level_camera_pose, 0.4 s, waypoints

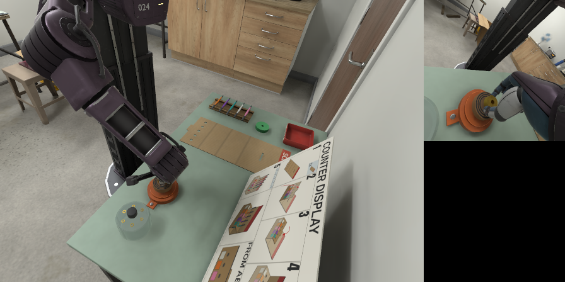R -88 530 379, 0 100 1, -27 -1 96, 12, tips 14 21 104, 13 55 105, 6 38 53, -8 34 48, -18 34 43. Base. Camera 598, 7 70 71, 99 -10 0
R478632345500600501473499596012t500500500i500500500m500500500r500500500l500500500 B500500500

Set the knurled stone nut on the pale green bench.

R479630344500600501445500583000t499514496i502486495m500500501r500500501
